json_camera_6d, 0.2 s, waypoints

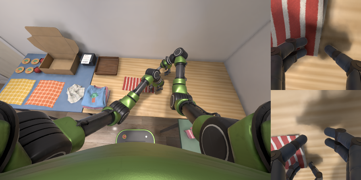R 245 -152 913, 0 45 89, 99 11 -6, 31, tips 0 -25 145, 12 23 146, -12 24 147. L 171 -1 903, -7 45 89, 99 13 2, 32, tips 0 25 145, 12 -24 146, -12 -24 147. Base. Head 0 63. Camera 829, 0 -45 -89
{"right": {"position": [0.245, -0.152, 0.913], "rotation": [0.121, -0.885, 0.450, 0.993, 0.107, -0.058], "gripper": 0.031, "thumb": [0.000, -0.025, 0.145], "index": [0.012, 0.023, 0.146], "middle": [-0.012, 0.024, 0.147]}, "left": {"position": [0.171, -0.001, 0.903], "rotation": [0.105, -0.884, 0.456, 0.992, 0.125, 0.015], "gripper": 0.032, "thumb": [0.000, 0.025, 0.145], "index": [0.012, -0.024, 0.146], "middle": [-0.012, -0.024, 0.147]}, "base": [0.000, 0.000, 0.000], "head": [0.001, 1.099]}

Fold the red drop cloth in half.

{"right": {"position": [0.245, -0.152, 0.913], "rotation": [0.121, -0.885, 0.450, 0.993, 0.107, -0.058], "gripper": 0.031, "thumb": [0.000, -0.025, 0.145], "index": [0.012, 0.024, 0.147], "middle": [-0.012, 0.024, 0.147]}, "left": {"position": [0.171, 0.001, 0.907], "rotation": [0.105, -0.882, 0.460, 0.993, 0.122, 0.007], "gripper": 0.031, "thumb": [0.000, 0.025, 0.145], "index": [0.012, -0.024, 0.146], "middle": [-0.012, -0.024, 0.147]}, "base": [0.000, 0.000, 0.000], "head": [0.008, 1.099]}
